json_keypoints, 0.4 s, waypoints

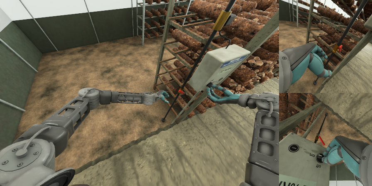R 770 -76 1057, 47 88 0, -15 8 -99, 8, tips 15 39 124, 18 60 125, 4 63 125, -12 57 122. L 687 125 839, 36 -69 -62, -86 -50 6, 47, tips 15 -16 125, 21 -77 126, 4 -78 126, -12 -78 122. Base. Camera 218 46 1487, 46 37 -81, 62 -78 0
{"right": {"points": [712.8, -181.9, 1056.9, 771.7, -77.4, 1070.9, 767.6, -75.0, 1043.7], "thumb": [14.6, 39.2, 124.0], "index": [17.7, 60.5, 124.7], "middle": [4.1, 63.2, 125.1], "ring": [-12.4, 57.3, 122.0]}, "left": {"points": [643.7, 208.2, 913.2, 658.3, 108.1, 840.5, 716.0, 141.7, 836.6], "thumb": [14.7, -15.7, 124.6], "index": [21.3, -77.2, 125.9], "middle": [3.9, -77.9, 125.7], "ring": [-12.5, -78.4, 121.9]}, "base": [0.0, 0.0, 0.000]}

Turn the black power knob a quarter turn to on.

{"right": {"points": [674.9, -231.0, 1056.0, 736.4, -127.9, 1089.4, 726.4, -122.3, 1023.3], "thumb": [14.8, 15.9, 123.9], "index": [19.8, 77.5, 124.8], "middle": [4.0, 78.3, 125.3], "ring": [-12.4, 79.0, 122.0]}, "left": {"points": [643.3, 207.5, 912.9, 657.9, 107.4, 840.2, 715.5, 141.0, 836.3], "thumb": [14.9, -15.6, 124.6], "index": [21.2, -77.2, 125.9], "middle": [3.9, -78.1, 125.8], "ring": [-12.4, -78.6, 121.9]}, "base": [0.0, -0.1, 0.000]}
